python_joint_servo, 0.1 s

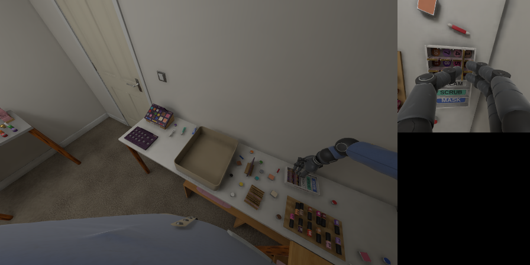R joints 70 60 -101 88 -54 -10 121, 736 -508 81, 11 6 -99, 99 -9 11, 7, tips 0 -15 176, 15 14 178, -15 15 178. Torso joints 936. Base. Camera 130 16 968, 61 22 -76, 33 -95 -1
arm.servo_j([1.220, 1.043, -1.757, 1.539, -0.943, -0.167, 2.109])
arm.gripper.move(0.007)
arm.move_thumb(0.000, -0.015, 0.176)
arm.move_index(0.015, 0.014, 0.178)
arm.move_middle(-0.015, 0.015, 0.178)
torso.move(0.936)
base.move(0.000, 0.000, 0.000)

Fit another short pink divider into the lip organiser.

arm.servo_j([1.224, 1.044, -1.755, 1.542, -0.950, -0.166, 2.112])
arm.gripper.move(0.008)
arm.move_thumb(0.000, -0.016, 0.177)
arm.move_index(0.015, 0.015, 0.178)
